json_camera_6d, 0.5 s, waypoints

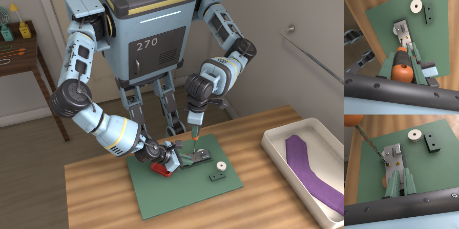R 65 183 1072, 73 27 63, 33 67 -66, 10. L 86 57 994, 1 69 73, -22 71 -67, 32. Base. Camera 942, -1 -70 -72
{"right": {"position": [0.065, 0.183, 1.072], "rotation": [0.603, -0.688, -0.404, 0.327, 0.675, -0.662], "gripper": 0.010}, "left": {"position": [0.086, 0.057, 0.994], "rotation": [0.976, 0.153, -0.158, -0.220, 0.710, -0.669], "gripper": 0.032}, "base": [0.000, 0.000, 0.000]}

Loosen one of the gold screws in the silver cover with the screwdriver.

{"right": {"position": [0.066, 0.183, 1.072], "rotation": [0.603, -0.687, -0.405, 0.325, 0.676, -0.662], "gripper": 0.000}, "left": {"position": [0.087, 0.056, 0.996], "rotation": [0.154, 0.716, -0.681, -0.988, 0.118, -0.100], "gripper": 0.000}, "base": [0.000, 0.000, 0.000]}
